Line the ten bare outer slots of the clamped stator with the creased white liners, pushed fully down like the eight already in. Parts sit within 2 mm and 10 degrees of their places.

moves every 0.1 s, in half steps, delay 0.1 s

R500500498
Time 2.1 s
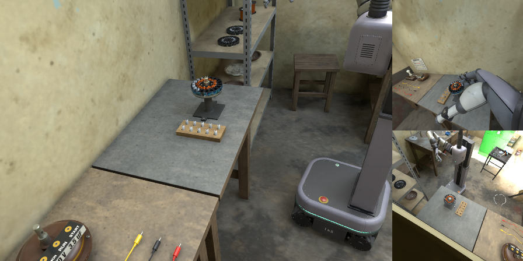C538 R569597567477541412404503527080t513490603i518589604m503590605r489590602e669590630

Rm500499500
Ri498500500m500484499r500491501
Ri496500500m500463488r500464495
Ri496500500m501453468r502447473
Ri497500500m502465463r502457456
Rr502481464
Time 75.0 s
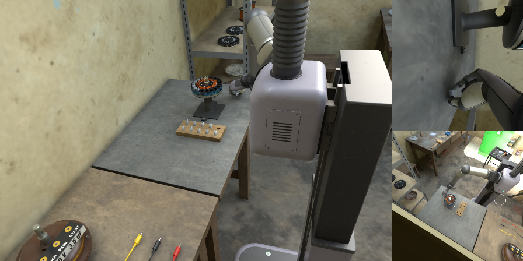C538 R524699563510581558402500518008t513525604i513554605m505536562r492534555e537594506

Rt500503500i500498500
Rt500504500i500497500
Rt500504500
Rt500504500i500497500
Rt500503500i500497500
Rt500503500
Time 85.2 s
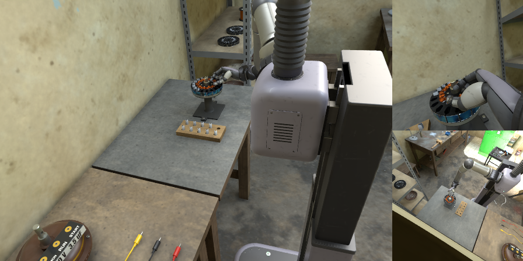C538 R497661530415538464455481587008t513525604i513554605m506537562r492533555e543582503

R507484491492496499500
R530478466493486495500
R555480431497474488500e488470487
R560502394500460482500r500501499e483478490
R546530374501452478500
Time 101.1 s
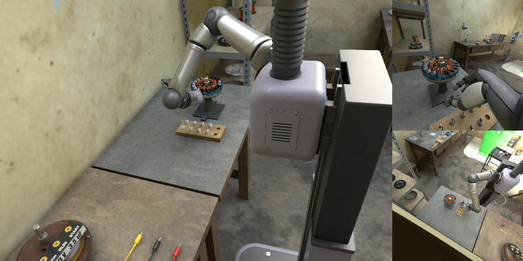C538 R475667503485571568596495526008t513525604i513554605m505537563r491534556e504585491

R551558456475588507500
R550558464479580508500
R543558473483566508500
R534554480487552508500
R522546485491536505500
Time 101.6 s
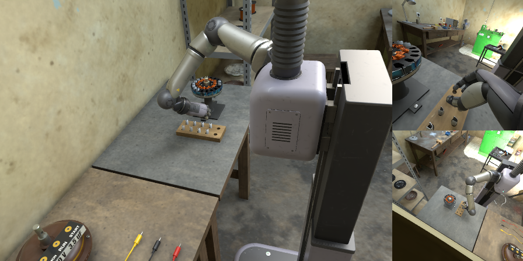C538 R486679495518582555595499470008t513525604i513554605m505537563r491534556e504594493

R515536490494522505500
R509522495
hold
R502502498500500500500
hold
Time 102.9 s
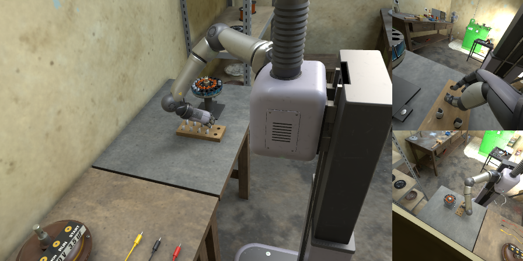C538 R489688495523584549591500458008t513525604i513554605m505537563r491534556e505600495

R505520509
R503512506
R502508502
hold
hold
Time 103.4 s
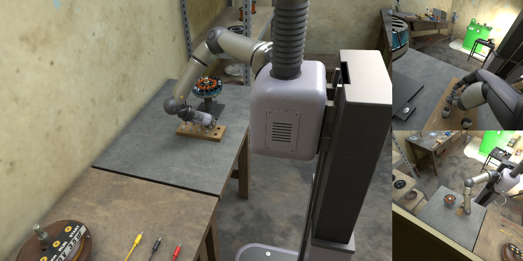C538 R490692497523584549591500459008t513525604i513554605m505537563r491534556e505603495

R500498498t500504500i500497500
Ri500496500
Rt500504500i500496500
Rt500504500i501496500
Rt500504500i501496500
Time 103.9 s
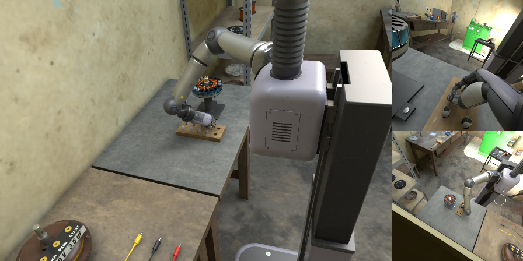C538 R490692497523584549591500459002t513528604i513550605m505537563r491534556e505603495

Rt500501500i500499500
Rt500504498i500495498m500500499r500500499
Rt500508497i501492497m500500497r500500497
hold
Rt501508498i501492498m500500497
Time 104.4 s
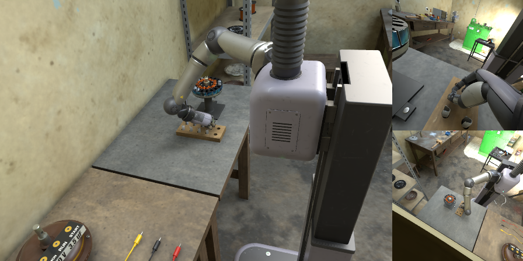C538 R490692497523584549591500459000t513530604i513548605m505537561r491534554e505603495

Rm500500497r500500498
Rr500500498
Rm500500497r500500498
hold
Rm500500498r500500498
R500488498i501493497m500500498
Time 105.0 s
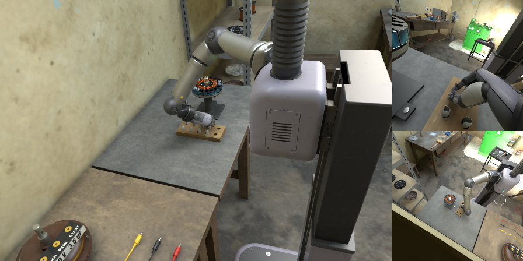C538 R490692497523584549591500459000t513530604i513548606m505537556r492534550e505603495

R500472498500496500500
R496454496502480500500m500500498r500501498
R487440495506456497500
R475434495512432497500
R465438496520416496500
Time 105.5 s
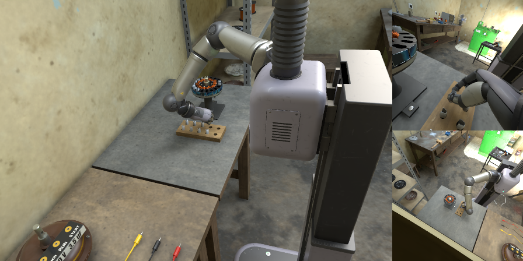C538 R488685497515583553596500472000t513530604i513548605m505537554r491535548e506598495

R461446496528408499500m500501499r500501499e477454474
R460454499534406502500
R460458501537406508500
R462462504536406512500
R462464506532406516500
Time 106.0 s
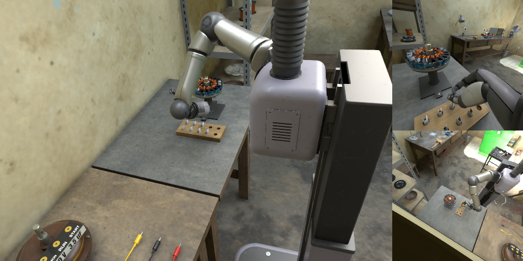C538 R479674498474570567593499537001t513530604i513548605m506538553r491536547e501589490

R463464510526404519500
R464464518520402518500
R467460524512400515500
R469458530505398506500
R476456535500398496500
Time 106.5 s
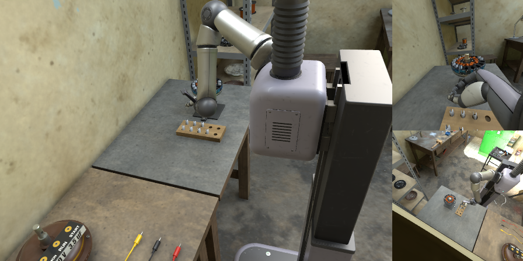C538 R470667501427554541548499588001t513530604i513548605m506538553r491536547e502579487

R484456540500400484500
R495456545501402474500e583412484
R510460549506402467500e585426484
R522466550510404463500e588444494
R534474550516406462500e583466505
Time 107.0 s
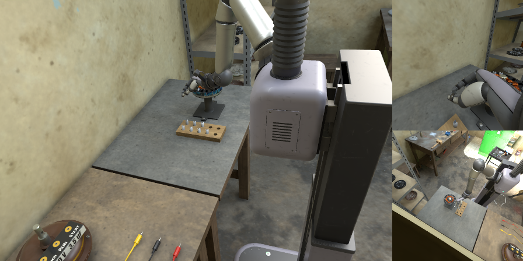C538 R467658509425564485479497598001t513530604i513548605m506538553r491536547e518562486

R544480549522408463500e549484504
R550488547523412469500e517500504
R551494540521416475500
R550500531516424484500
R547506525511434491500
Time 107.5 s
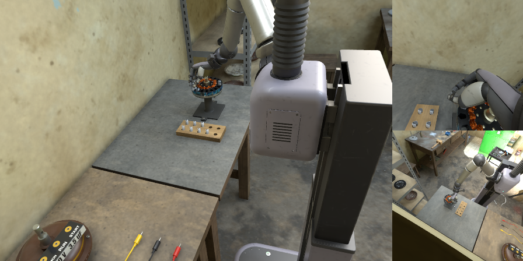C538 R476655518459581459425496566001t513530604i513548605m506538553r491536547e528559487

R540510520505448493500
R532514512502466496500
R519514506500482498500
R510510501
hold
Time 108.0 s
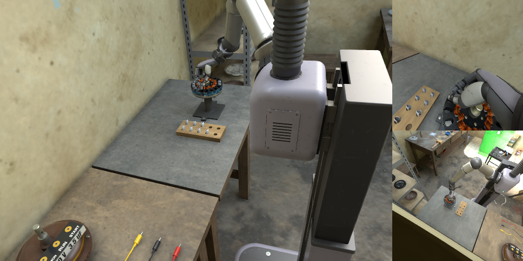C538 R484658522476584452409497541001t513530604i513548605m506538553r491536547e525564491

hold
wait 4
R500500498
R498504498
R498506498500500498500
R498506498
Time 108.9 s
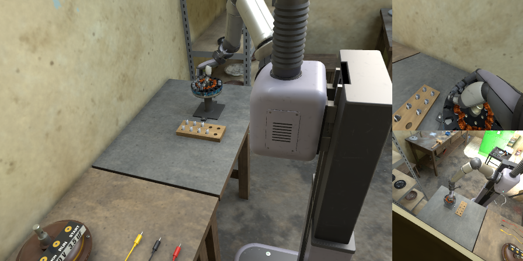C538 R484659522476584451409497541001t513530604i513548605m506538553r491536547e525565492

R500506498
R500506498
hold
R500502498t502508497
hold
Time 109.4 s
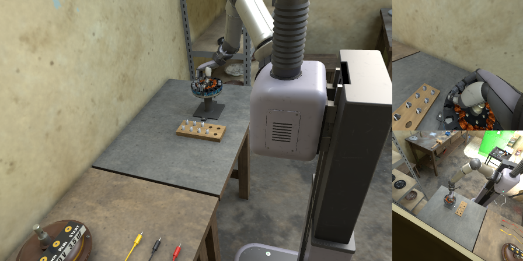C538 R484660522476584451409498540001t513530604i513548605m506538553r491536547e525566492

hold
hold
R500500498
R500502498
hold
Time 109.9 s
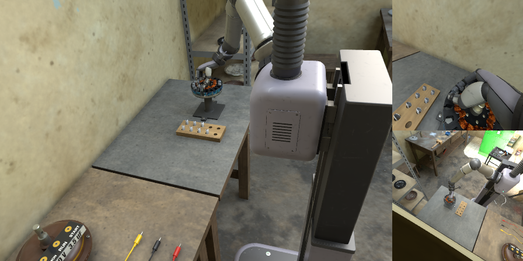C538 R484660522476584451409498540000t514530604i513548605m506538553r491536547e525567492

Rt500506498i501495498
Rt500502500i500498500
Rt500499500i500501500
R500498498t500498500i500502500
R500496498t500496500i500503500
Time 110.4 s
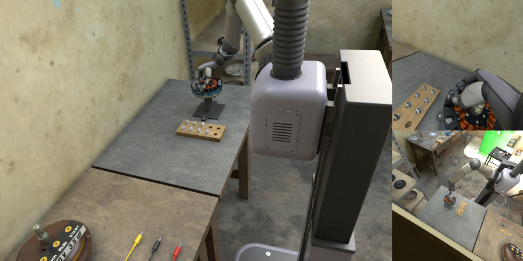C538 R484661522476584451409498540002t514529604i513550605m506538553r491536547e525567492

R499494494498500504500
R499494490495502509500i500503500m500500502r500499502
R498494484490506515500t499499500m500499503r500499504
R498494480486510520500t499499500i499502500m500499506r500498506
R495494474483512524500m500499503r500499505e542512519
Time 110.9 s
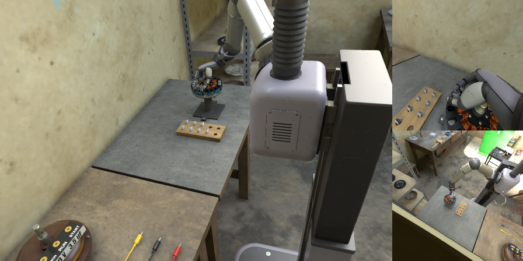C538 R484660520471581449410494542007t514526604i513553605m506538555r492535549e526567493

R495492470479514529500m500498504r500499504
R492490469479514531500m500500504r500500503
R492488469480514533500m500500504
R493488473481512530500
R493490477485512528500
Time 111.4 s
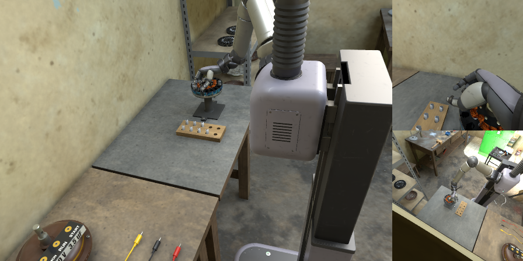C538 R482658515451565442416483552007t513525604i513554605m506536561r492534555e535570497

R496498482490508519500
R499508490
R499514494
R500518498
R500518498
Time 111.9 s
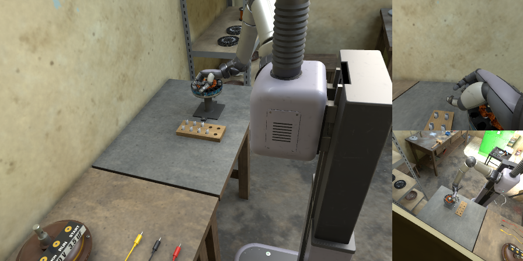C538 R481658512441556441421477557007t513525604i513554605m506536562r492534555e540574499

R502522498
R500528500r500500501
R500532500
R498534498
R498538496r501500502
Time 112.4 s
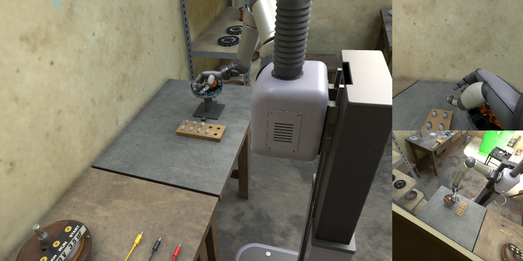C538 R481660513441557443421475556007t513525604i513554605m506536562r491534554e540576501

R498540496r501500503
R500540498
R500534498
R500530498e513526511
Rr501499504
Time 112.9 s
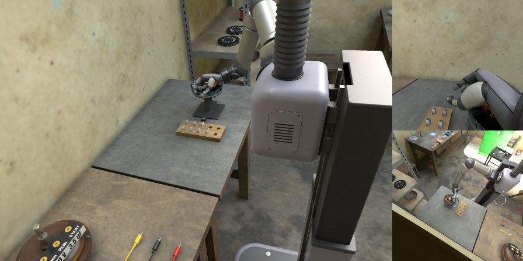C538 R481663512441558443421475556007t513525604i513554605m506536562r492534554e541579502

hold
hold
hold
R500506496r500500504
R495490489
R475482457r500500504
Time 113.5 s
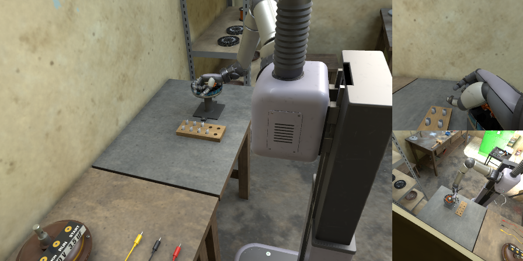C538 R481663512442558444421475556007t513525604i513554605m506536562r492533556e541579502

R459484420492496499500
R482514397491490489500r500500499e492492497
R518554397490482481500r500500497
R550588428489476473500
R562604461491476473500
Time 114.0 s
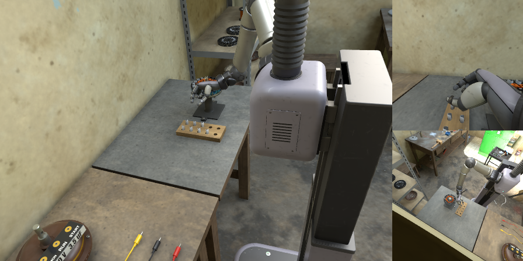C538 R479666496449558437416485553007t513525604i513554605m506536562r492533557e539576500

R555600484493480477500
R542588493496484480500
R526568497e508554515
R514548498499494492500e511542511
R506528499
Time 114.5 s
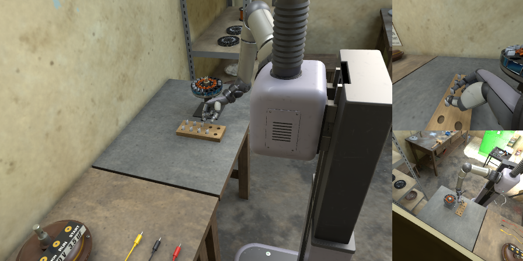C538 R489685493466561429409499542007t513525604i513554605m506536562r492533556e538588505

hold
hold
hold
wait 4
R493506491
R488514483500502500500
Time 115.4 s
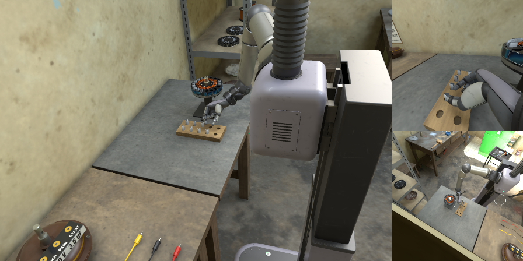C538 R489688493467561428409500542007t513525604i513554605m506536562r492533556e539591505

R488520479
R490522479
R494518483
R497512488
R497506494
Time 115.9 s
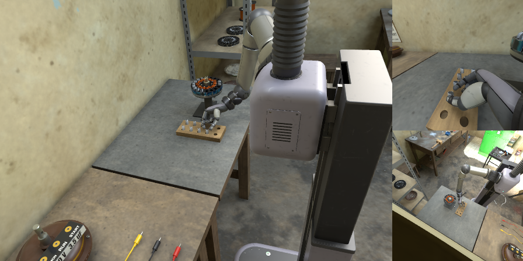C538 R487691490467561428409500542007t513525604i513554605m506536562r492533556e540595506

hold
hold
R500500498t500503500i501495500
Rt500504500
Ri501494500
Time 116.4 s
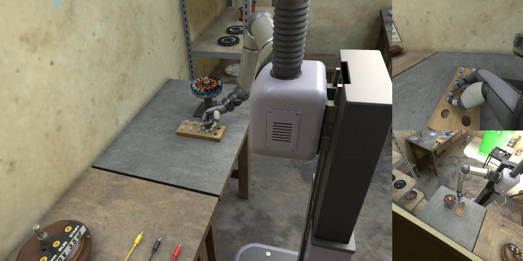C538 R487692489467561428409500542007t513526604i513553606m506536562r492533556e541596506

Rt499504500i500494500
Rt499504500i500494500
Rt500502499i501496498
Rt501506497i502492496m500500498r500500498
Rt501508497m500500497
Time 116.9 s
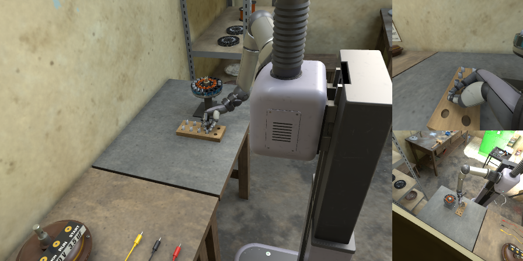C538 R487692489467561428409500542001t513529605i513548606m506537562r492533556e541596506

Rt501510497i501492497r500500497
Rt501509498m500500497
Rr500500498
Rm500500497r500500498
hold
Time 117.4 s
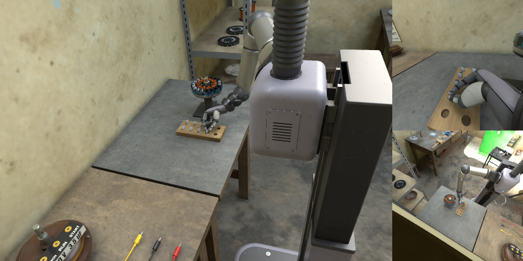C538 R487692489467561428409500542000t513530604i513547605m506537558r492533552e541596506

Rm500500497r500500498
hold
R500488498m500500498r500500498
R500472498
R504442500
R515412506m500501499r500501499
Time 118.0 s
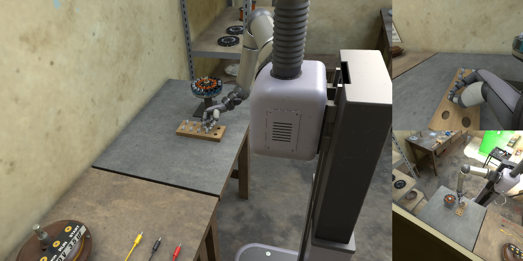C538 R487690489467561428409500542000t513530604i513548605m506537554r492533549e540595506

R531386521500502500500e476388465
R546370535500506500500
R558366552500516500500r499501499
R568372567500528500500
R568390585500540498500e484422449
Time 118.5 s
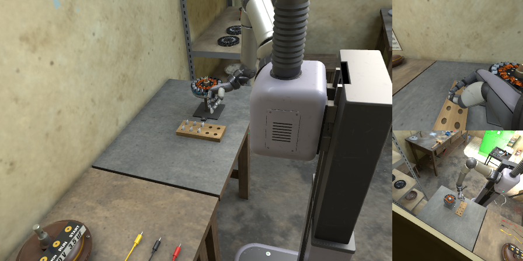C538 R495667496463562431412500547000t513530604i513548605m506538553r491535548e535573499

R566412605500550498500
R556440622500554498500e482482484
R542466636498556498500e486510504
R524490638498552498500
R503506631500546498500
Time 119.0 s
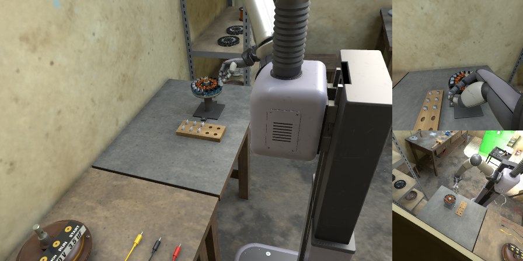C538 R506652520442562447434502575000t513530604i513548605m506538553r491535547e533563492

R489516612500538498500
R480524589500530500500
R479528565500522500500
R484528540
R490522521
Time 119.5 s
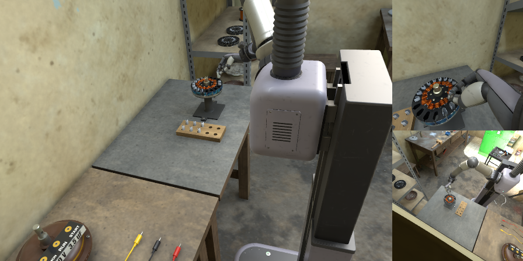C538 R504656541432562461453503588000t513530604i513548605m506538553r491535547e533570496

hold
hold
hold
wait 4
R500502496
R500506496
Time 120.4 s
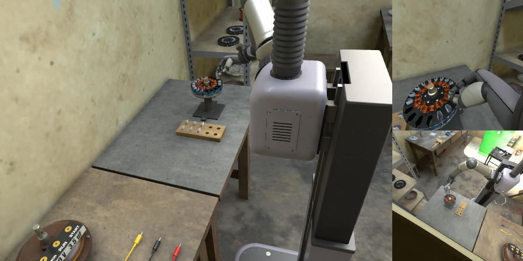C538 R503658543431562463454503589000t513530604i513548605m506538553r491535547e533572498

R500508496
R500508498
R500506498
R500506498
hold
